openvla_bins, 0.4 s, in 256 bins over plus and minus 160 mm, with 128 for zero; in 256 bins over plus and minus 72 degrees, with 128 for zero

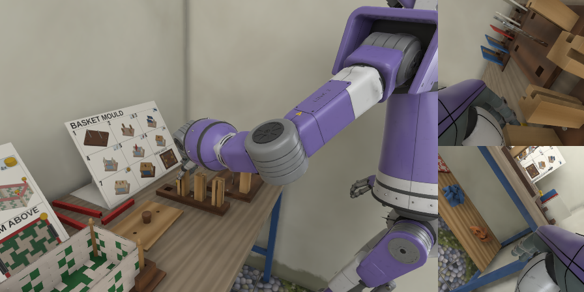R 581 206 1018, -10 74 66, -95 -27 16, 96, tips 15 -12 123, 21 106 124, 4 106 125, -13 107 122. L -116 92 880, -48 72 51, -44 30 -85, 27, tips 15 -23 125, 24 -65 126, 6 -65 126, -10 -40 66. Base. Camera 1303, 4 -93 -36

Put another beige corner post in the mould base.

128 128 128 128 128 128 255 128 128 128 128 128 128 128 128 128 128 128 128 128 125 127 128 128 128 25 130 114 124 127 134 126 128 132 125 128 128 125 128 128 128
